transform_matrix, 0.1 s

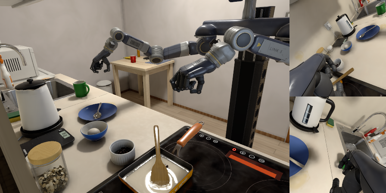R 598 -570 168, -2 -2 -100, 78 -62 -1, 16, tips 17 25 106, 17 69 108, 6 44 74, -10 40 66, -21 39 59. L 632 31 197, 10 -18 -98, -73 66 -19, 19, tips 17 -23 106, 17 -70 108, 7 -44 74, -10 -40 66, -22 -39 60. Camera 1151 387 447, -63 -68 -38, -72 69 -6
right matrix: 0.623 0.782 -0.022 0.598 0.782 -0.623 -0.019 -0.570 -0.029 -0.005 -1.000 0.168; gripper: 0.016; thumb: 0.017 0.025 0.106; index: 0.017 0.069 0.108; middle: 0.006 0.044 0.074; ring: -0.010 0.040 0.066; little: -0.021 0.039 0.059
left matrix: -0.676 -0.730 0.098 0.632 -0.734 0.656 -0.177 0.031 0.065 -0.192 -0.979 0.197; gripper: 0.019; thumb: 0.017 -0.023 0.106; index: 0.017 -0.070 0.108; middle: 0.007 -0.044 0.074; ring: -0.010 -0.040 0.066; little: -0.022 -0.039 0.060

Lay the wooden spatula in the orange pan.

right matrix: 0.623 0.782 -0.022 0.599 0.782 -0.623 -0.020 -0.570 -0.029 -0.005 -1.000 0.167; little: -0.022 0.039 0.059
left matrix: -0.678 -0.729 0.091 0.630 -0.732 0.658 -0.178 0.031 0.070 -0.187 -0.980 0.198; little: -0.021 -0.039 0.060
